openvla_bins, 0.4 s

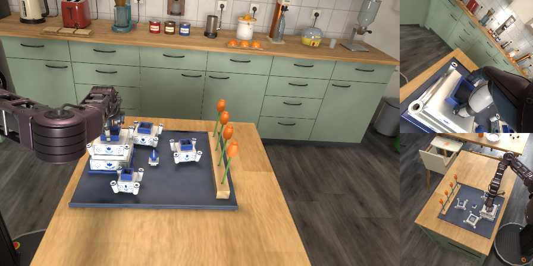R -293 -1 967, -9 84 54, -7 -55 83, 53, tips 13 6 105, 20 72 105, 5 72 105, -9 36 47, -19 35 42. Base. Camera 1534, 9 -84 -54

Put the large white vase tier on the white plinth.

128 127 128 128 128 128 209 128 113 129 128 139 129 128 140 129 128 128 129 128 128 129 128 128 128
